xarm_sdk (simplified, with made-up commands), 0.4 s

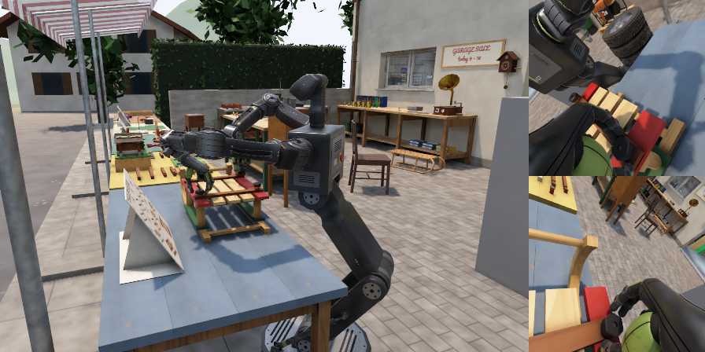R 410 -40 177, 0 0 -100, 7 -100 0, 41, tips 15 19 124, 24 74 126, 5 74 125, -10 41 59, -22 40 54. L 402 307 180, 0 -1 -100, 94 35 -1, 41, tips 16 -19 124, 23 -75 125, 7 -75 126, -10 -41 59, -22 -41 53. Base. Camera -391 1444 592, 40 -88 -25, -91 -41 0
right.set_servo_cartesian([409.9, -40.0, 176.8, 179.8, -0.1, 4.2])
right.set_gripper_position(359)
right.move_thumb(14.5, 18.8, 124.2)
right.move_index(23.7, 74.2, 125.7)
right.move_middle(5.5, 74.4, 125.1)
right.move_ring(-10.1, 40.7, 59.5)
right.move_little(-21.7, 40.3, 53.8)
left.set_servo_cartesian([402.3, 306.5, 180.0, -179.7, 0.7, 110.7])
left.set_gripper_position(364)
left.move_thumb(16.2, -18.7, 123.9)
left.move_index(23.2, -74.7, 125.4)
left.move_middle(6.9, -74.9, 125.5)
left.move_ring(-9.8, -41.4, 58.9)
left.move_little(-22.1, -41.2, 53.5)
base.move(0.0, 0.0, 0.0)

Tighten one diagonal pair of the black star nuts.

right.set_servo_cartesian([410.1, -39.4, 177.5, 179.8, 0.1, 39.6])
right.set_gripper_position(356)
right.move_thumb(14.5, 19.2, 124.3)
right.move_index(24.0, 75.0, 125.7)
right.move_middle(6.3, 73.8, 125.1)
right.move_ring(-10.1, 40.5, 64.8)
right.move_little(-21.8, 40.0, 57.9)
left.set_servo_cartesian([401.2, 307.9, 179.6, -179.4, 0.6, 144.2])
left.set_gripper_position(348)
left.move_thumb(14.8, -19.5, 124.8)
left.move_index(23.5, -74.3, 125.3)
left.move_middle(6.8, -73.7, 125.4)
left.move_ring(-9.8, -40.9, 64.3)
left.move_little(-21.4, -39.6, 58.4)
base.move(0.0, 0.1, 0.0)
